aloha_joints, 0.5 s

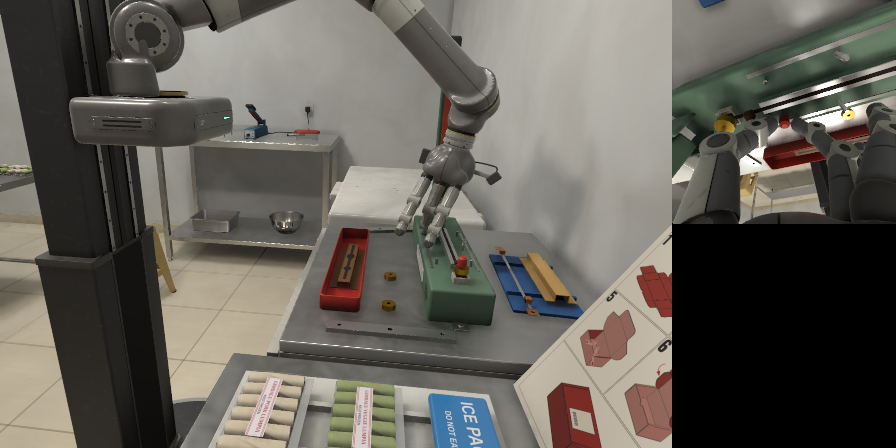R joints -29 60 -32 86 18 68 76, 616 86 85, -21 3 -98, -37 -93 5, 17, tips 0 -21 175, 30 111 167, 0 20 177, -30 112 167. Torso joints 944. Base. Camera 499 -794 366, -10 94 -32, 99 11 3
[-0.502, 1.040, -0.559, 1.500, 0.318, 1.192, 1.333, 0.11, 0.000, -0.021, 0.175, 0.030, 0.111, 0.167, 0.000, 0.020, 0.177, -0.030, 0.112, 0.167, 0.944, 0.000, 0.000, 0.000]

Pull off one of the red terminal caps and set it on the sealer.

[-0.512, 0.996, -0.584, 1.508, 0.297, 1.251, 1.369, 0.14, 0.000, -0.024, 0.176, 0.030, 0.121, 0.159, 0.000, 0.019, 0.177, -0.030, 0.121, 0.160, 0.944, 0.000, 0.000, 0.000]
